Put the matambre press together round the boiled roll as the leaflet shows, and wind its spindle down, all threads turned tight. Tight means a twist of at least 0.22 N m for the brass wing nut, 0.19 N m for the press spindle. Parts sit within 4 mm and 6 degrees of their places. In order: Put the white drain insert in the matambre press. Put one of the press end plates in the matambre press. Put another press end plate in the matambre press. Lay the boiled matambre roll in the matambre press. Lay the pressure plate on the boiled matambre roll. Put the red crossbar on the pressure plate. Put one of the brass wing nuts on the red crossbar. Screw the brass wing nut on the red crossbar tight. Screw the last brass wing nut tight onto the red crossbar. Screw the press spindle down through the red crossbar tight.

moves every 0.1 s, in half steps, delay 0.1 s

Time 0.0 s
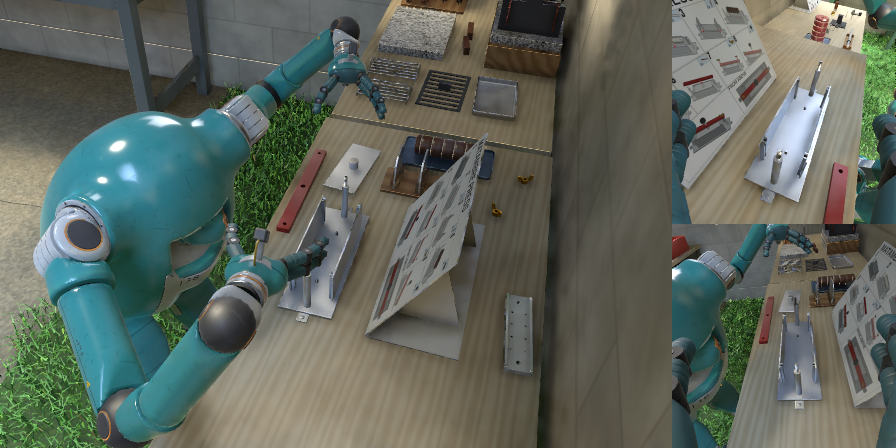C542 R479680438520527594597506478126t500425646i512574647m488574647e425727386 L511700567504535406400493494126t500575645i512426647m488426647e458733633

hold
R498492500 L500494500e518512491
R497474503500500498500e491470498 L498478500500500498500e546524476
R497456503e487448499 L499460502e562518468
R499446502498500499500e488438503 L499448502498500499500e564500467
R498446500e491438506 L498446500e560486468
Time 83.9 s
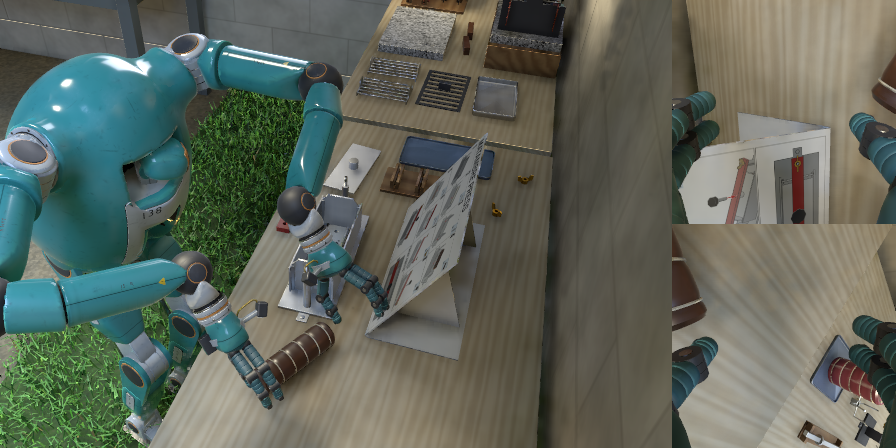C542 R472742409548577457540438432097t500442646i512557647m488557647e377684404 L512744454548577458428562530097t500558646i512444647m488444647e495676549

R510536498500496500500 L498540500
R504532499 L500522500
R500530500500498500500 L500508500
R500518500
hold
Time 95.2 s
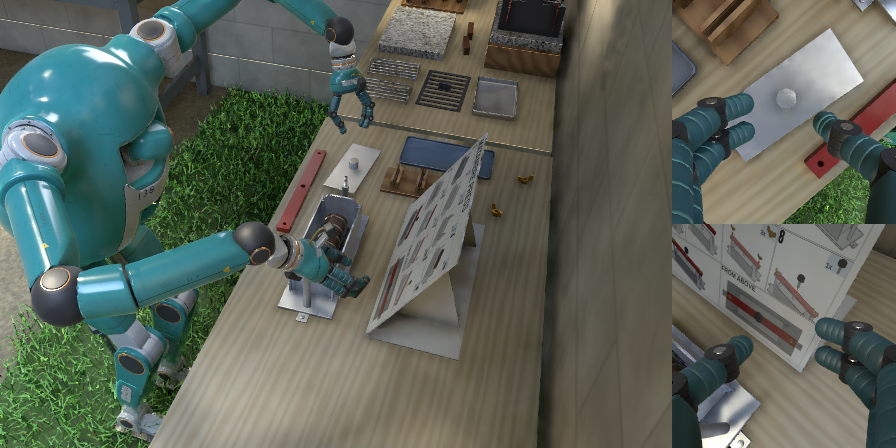C542 R512721462572561531540500408045t500469646i512530646m488531646e400692418 L514735605517594470412500452042t500530645i512471647m488471647e446663666

hold
hold
hold
hold
hold
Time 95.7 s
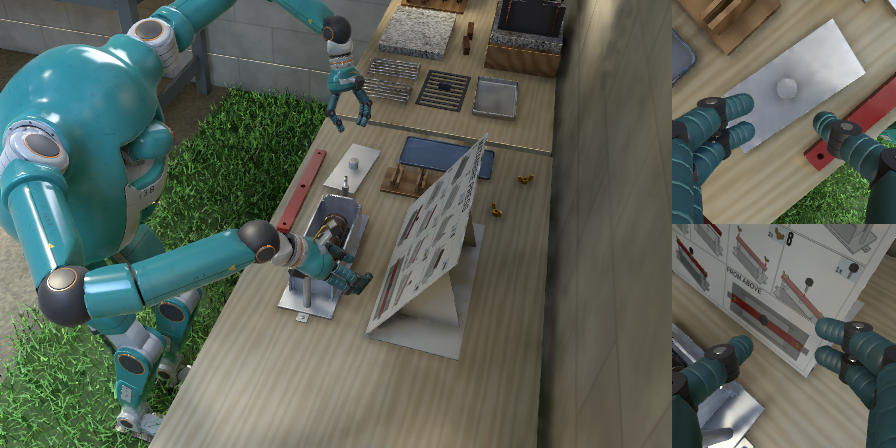C542 R513722463572562532541500409045t500469646i512530646m488531646e401692418 L513736606517594470413500451042t500530645i512471647m488471647e445663666

hold
L502522500
L500542500
L500548498
L501540498
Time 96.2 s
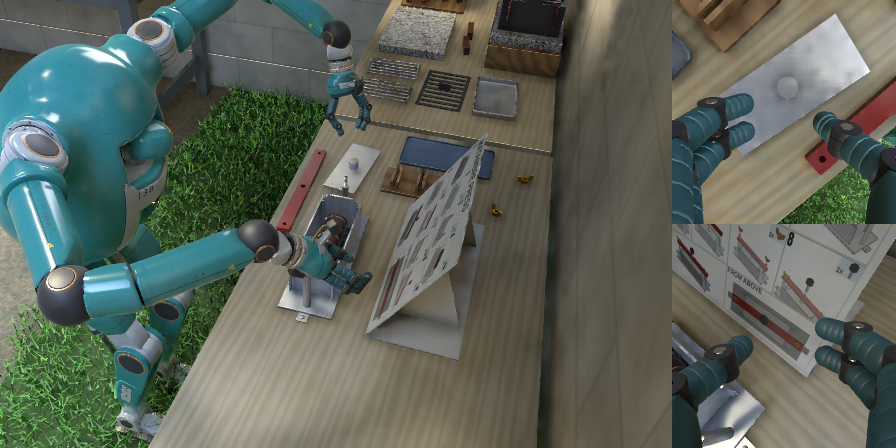C542 R513722463572562532541500409045t500469646i512530646m488531646e401692418 L513741606517594470413500451042t500530645i512471647m488471647e446665666

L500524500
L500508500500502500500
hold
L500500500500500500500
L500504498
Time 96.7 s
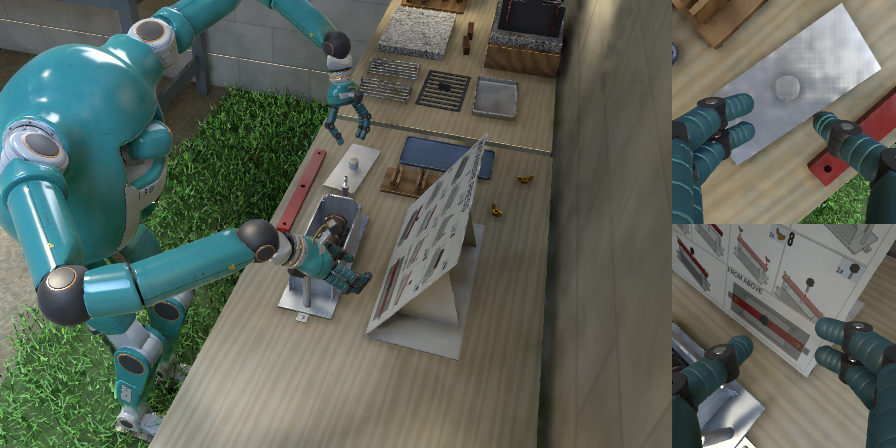C542 R513722463572562532541500409045t500469646i512530646m488531646e401692418 L513746606516594470412500452042t500530645i512471647m488471647e447666665

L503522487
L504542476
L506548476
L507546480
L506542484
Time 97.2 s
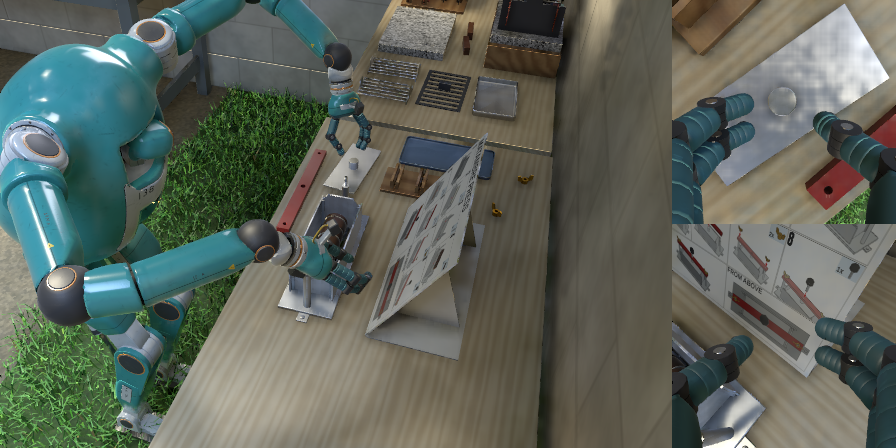C542 R513722463572562532541500409045t500469646i512530646m488531646e401692418 L514753602516594470413499451042t500530645i512471647m488471647e451669663

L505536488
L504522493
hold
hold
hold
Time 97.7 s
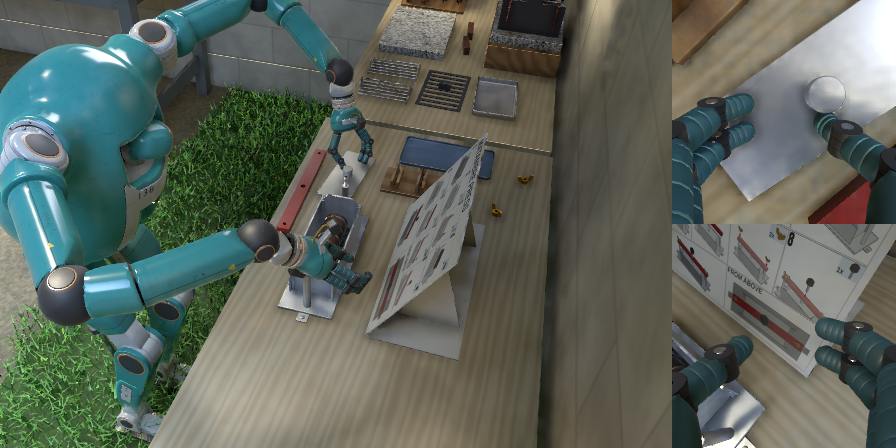C542 R513722463572561532541500409045t500469646i512530646m488531646e401692418 L515761599516594470413500451042t500530645i512471647m488471647e454673660

L497480505
L493460512
L490448517e477472516
L489450513
L485458498
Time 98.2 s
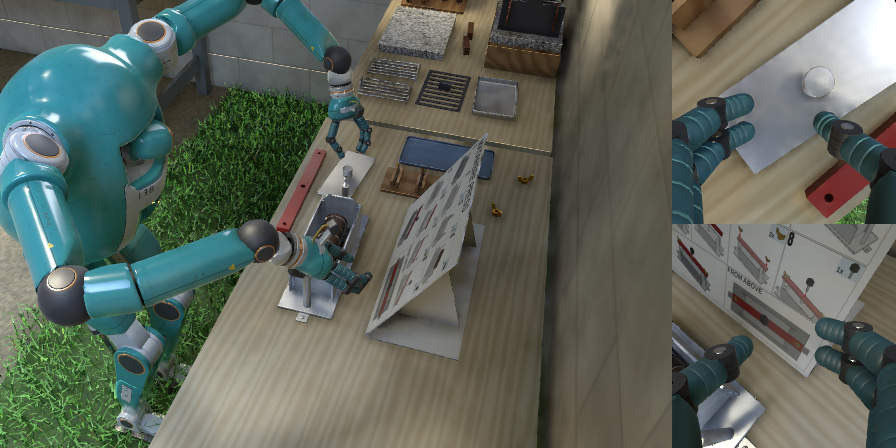C542 R513722463572562532541500409045t500469646i512530646m488531646e401692418 L513751602516594470413500451042t500530645i512471647m488471647e450668663

L481468480
L480484468500502500500
L483494465
L490500476
hold
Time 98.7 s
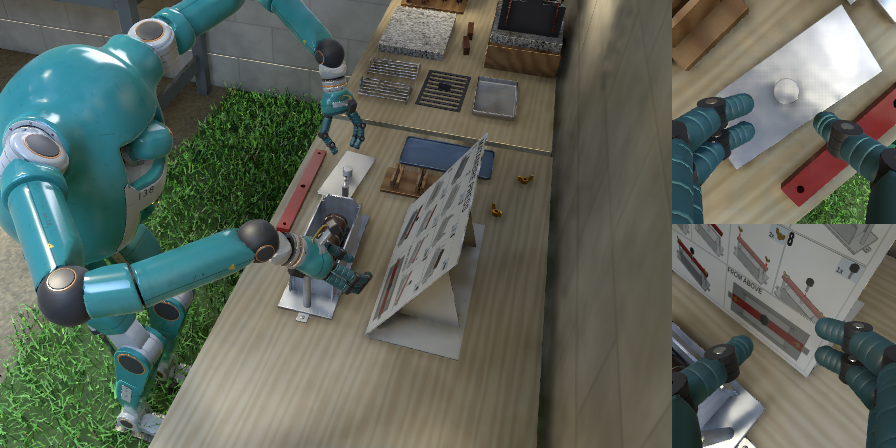C542 R513722463572562532541500409045t500469646i512530646m488531646e401692418 L509746595516594470412500452042t500530645i512471647m488471647e449666663

hold
hold
L502522493
L507544486
L508550483
L507542486501500498500
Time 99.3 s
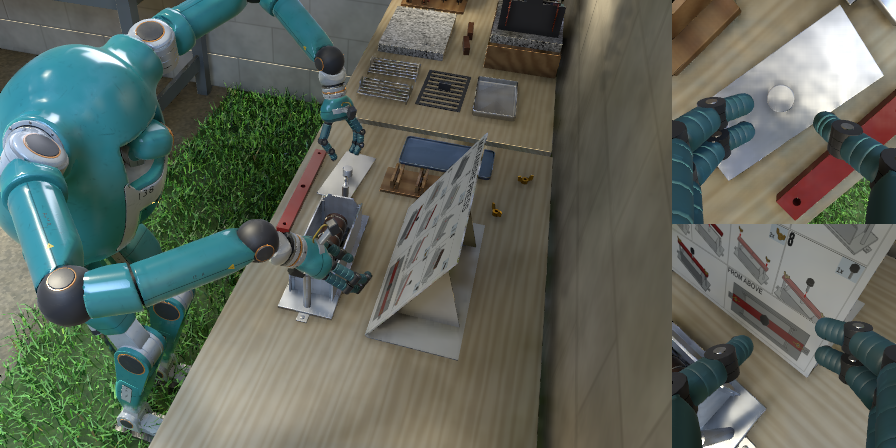C542 R513722463572562532541500409045t500469646i512530646m488531646e401692418 L510752593516594470412500452042t500530645i512471647m488471647e453669661

L505538488
L506534490
L505522495e508504492
Le503494495
hold
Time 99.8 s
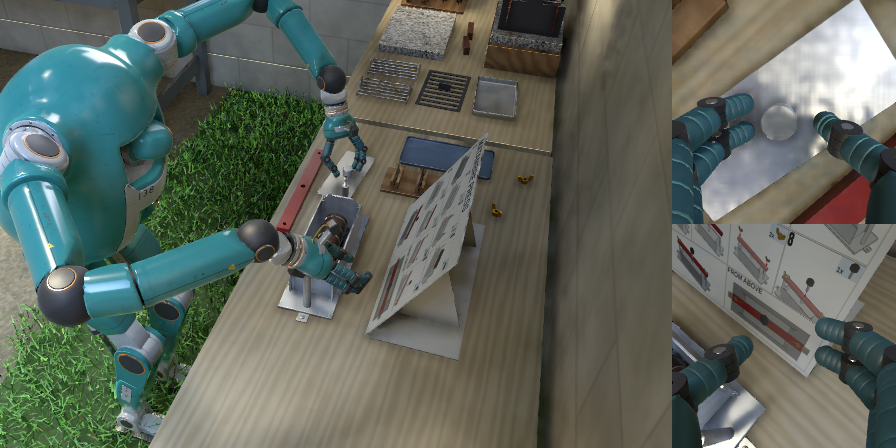C542 R513722463572562532541500409045t500469646i512530646m488531646e401692418 L511761591517594471412501452042t500530645i512471647m488471647e456672658

hold
Lt500496500i500504500m500505500
Lt500489500i500512500m500512500
Lt500489500i500512500m500512500
Lt500489500i500513500m500513500
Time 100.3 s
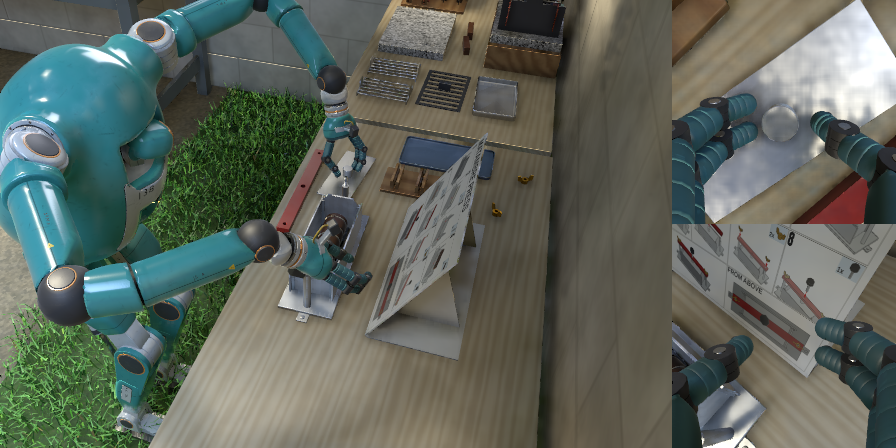C542 R513722463572562532541500409045t500469646i512530646m488531646e401692418 L511761591517594470412501452034t500526645i512475647m488475647e456671658

Lt500499499i500502499m500502499
Lt500496498i500503498m500504498
Lt500492496i500505497m500507496
Lt500491497m500508497
Lt500490497i500506498m500509497
hold
Li500506498
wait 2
L498478499
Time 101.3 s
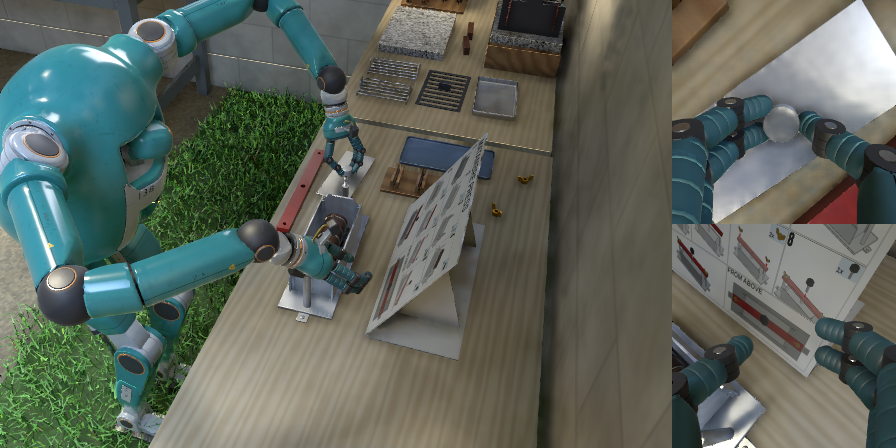C542 R513722463572562532541500409045t500469646i512530646m488531646e401692418 L511761591517594470412501452017t500518644i512484646m488482646e456671658

L493454496
L475440490m500510497
L455440485498498500500t500490496i500507498
L438436476498496500500t500488495i500508497m500512496
L432434466t500486494i500509497m500513495
